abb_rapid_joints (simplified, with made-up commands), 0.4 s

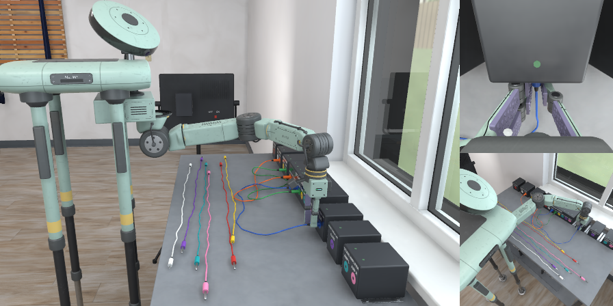R joints 9 99 92 70 -99 -91 -69, 673 -441 54, 0 0 -100, -18 -98 0, 13. Torso joints 591. Base. Camera 155 -1431 597, 24 93 -29, 97 -25 0
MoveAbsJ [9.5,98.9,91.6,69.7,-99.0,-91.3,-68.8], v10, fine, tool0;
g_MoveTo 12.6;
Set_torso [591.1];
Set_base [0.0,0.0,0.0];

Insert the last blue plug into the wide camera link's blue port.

MoveAbsJ [9.5,99.1,91.8,70.2,-98.7,-91.4,-69.2], v10, fine, tool0;
g_MoveTo 22.8;
